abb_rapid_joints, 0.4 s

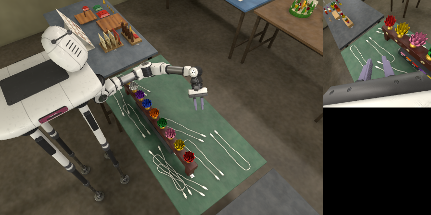R joints -4 87 67 73 67 80 51, 698 -447 1118, -31 -63 -71, -87 49 -6, 28. Torso joints 678. Base. Camera 76 -956 2248, 32 47 -82, 81 -58 -2
MoveAbsJ [-3.7,87.2,67.3,72.7,66.9,80.0,50.9], vmax, fine, tool0;
g_MoveTo 28.3;
Set_torso [678.5];
Set_base [0.0,0.0,0.0];

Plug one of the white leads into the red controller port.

MoveAbsJ [0.0,89.5,70.4,72.6,67.1,77.1,33.2], vmax, fine, tool0;
